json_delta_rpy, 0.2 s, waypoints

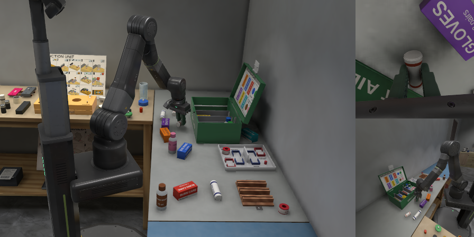R 505 201 836, 19 8 -98, -40 92 -1, 19. Base. Camera -279 -1318 1642, 41 81 -42, 90 -43 4

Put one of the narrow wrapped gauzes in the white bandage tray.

{"arm": {"position": {"x": 0.0, "y": -0.5, "z": 49.0}}}
